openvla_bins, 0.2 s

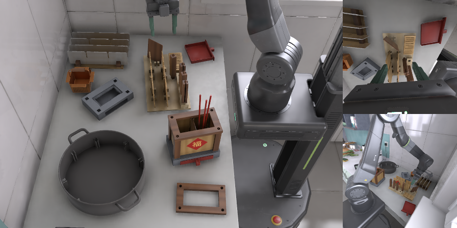R -29 -301 1384, 3 77 64, 98 -14 12, 68. Camera 1893, 1 -61 -79

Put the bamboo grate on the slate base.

151 120 152 123 136 138 158
